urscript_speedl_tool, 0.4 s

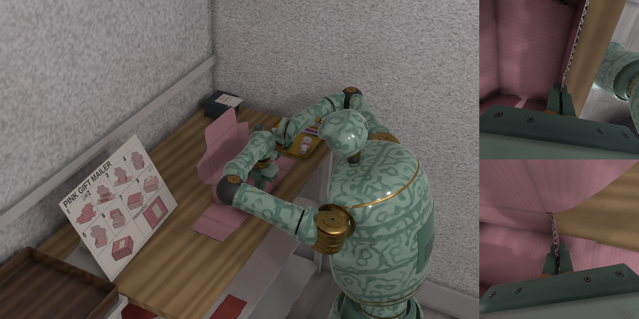R 66 1442 2030, -56 83 7, 13 0 99, 4. L 80 1417 1838, 0 100 2, 87 1 -50, 2. Base. Camera 2276, 0 57 82, 100 -1 0

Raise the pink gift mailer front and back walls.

speedl(in_tool([-0.026, 0.001, 0.024, 0.01, 0.00, 0.00]), a=5) # right
rq_move(244) # right
speedl(in_tool([0.000, 0.000, 0.000, 0.00, 0.00, 0.00]), a=5) # left
rq_move(255) # left
set_base([0.000, 0.000, 0.000])
